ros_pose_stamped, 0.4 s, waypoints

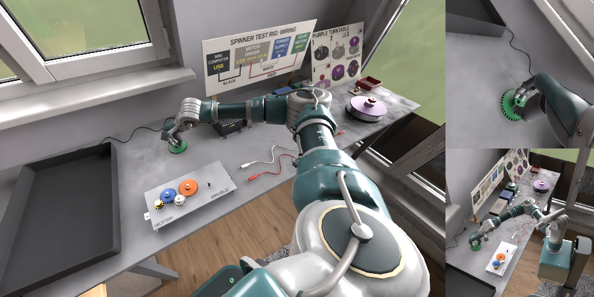R 606 -170 24, 1 0 -100, 94 34 1, 14, tips 14 31 124, 24 59 126, 6 61 125, -9 40 60, -21 40 55. Base. Camera 116 -49 553, 52 -38 -77, -59 -81 0
pose: {position: {x: 0.6059, y: -0.1702, z: 0.0244}, orientation: {x: 0.576, y: 0.817, z: 0.003, w: 0.003}}
gripper: {position: 0.0135}
thumb: {thumb_x: 0.0145, thumb_y: 0.0315, thumb_z: 0.1242}
index: {index_x: 0.0236, index_y: 0.0591, index_z: 0.1261}
middle: {middle_x: 0.0056, middle_y: 0.0610, middle_z: 0.1252}
ring: {ring_x: -0.0094, ring_y: 0.0399, ring_z: 0.0600}
little: {little_x: -0.0209, little_y: 0.0396, little_z: 0.0546}
base: {forward: 0.0000, left: 0.0000, turn_left: 0.000}

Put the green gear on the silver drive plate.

pose: {position: {x: 0.5768, y: -0.1714, z: 0.0874}, orientation: {x: 0.576, y: 0.817, z: 0.003, w: 0.003}}
gripper: {position: 0.0000}
thumb: {thumb_x: 0.0159, thumb_y: 0.0458, thumb_z: 0.1196}
index: {index_x: 0.0223, index_y: 0.0507, index_z: 0.1232}
middle: {middle_x: 0.0055, middle_y: 0.0545, middle_z: 0.1225}
ring: {ring_x: -0.0104, ring_y: 0.0408, ring_z: 0.0571}
little: {little_x: -0.0210, little_y: 0.0406, little_z: 0.0520}
